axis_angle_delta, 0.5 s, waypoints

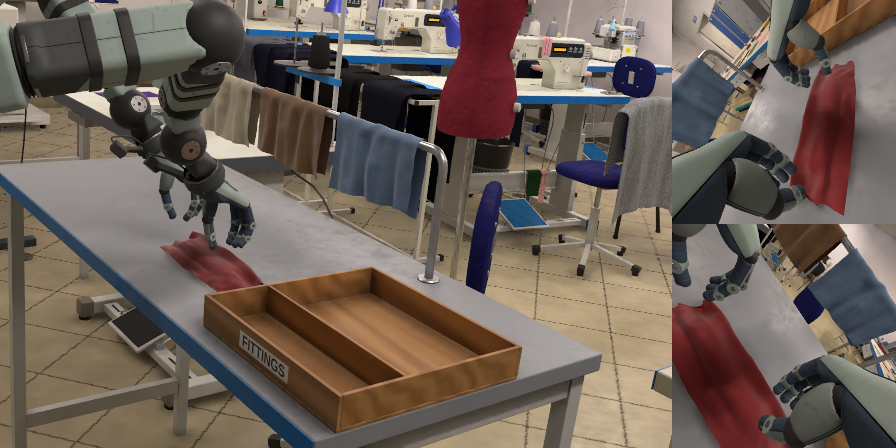R 521 -75 885, -1 -1 -100, 99 13 -1, 25, tips 12 21 104, 18 58 105, 3 58 105, -11 59 102. L 522 80 886, -1 0 -100, -78 62 0, 13, tips 13 -27 104, 17 -52 105, 3 -53 105, -10 -54 102. Base. Camera -175 -1245 1354, 59 75 -30, 80 -60 9

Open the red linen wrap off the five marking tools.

right position: 2.2 3.0 -0.7; rotation: 0.14 0.02 0.99 2.1; gripper: 2.6; thumb: 0.0 0.0 0.0; index: 0.0 0.0 0.0; middle: 0.0 0.0 0.0; ring: 0.0 0.0 0.0
left position: 1.8 -0.6 0.0; rotation: 0.01 0.01 -1.00 15.9; gripper: 1.0; thumb: 0.1 -0.4 -0.1; index: 0.1 0.1 0.0; middle: 0.0 0.1 0.0; ring: 0.0 0.2 0.0
base: 0.0 0.0 0.0
